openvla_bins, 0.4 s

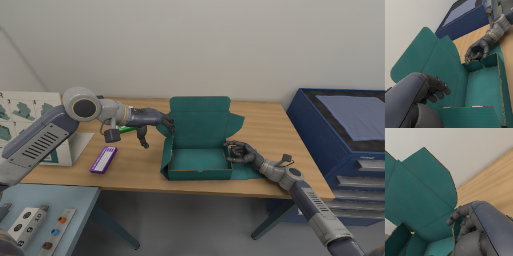R 143 103 643, -100 7 2, -4 -74 67, 38, tips 28 13 125, 20 87 126, 6 44 73, -10 41 65, -21 39 59. L -111 33 530, 16 64 75, -84 48 -23, 79, tips 15 0 124, 21 -93 126, 4 -94 125, -12 -94 122, -27 -94 108. Base. Camera 587, 0 -71 -70

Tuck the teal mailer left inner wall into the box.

128 128 128 128 128 128 122 128 128 128 128 128 128 128 128 128 128 128 128 128 128 128 111 127 133 138 156 134 208 128 128 128 128 128 128 128 128 128 128 128 128 128 128 128 128 128 128
